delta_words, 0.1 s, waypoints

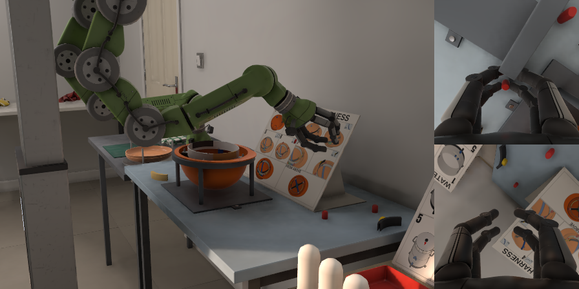R 294 259 1202, 75 64 14, -60 59 54, 25, tips 18 -20 147, 18 20 147, -18 20 147, -18 -20 146. L -57 451 1623, 12 98 17, 82 0 -58, 0, tips 18 12 146, 18 -2 144, -18 -15 146, -18 12 146. Base. Camera 1293, 0 22 98, 100 2 0

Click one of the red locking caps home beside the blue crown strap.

R left 1 away 1 tipaway 0 open 1t500500500i500501499m500500500r500499500 L up 32 away 2 tipaway 0t500495498i500502499m500510496r500491497 B501499500
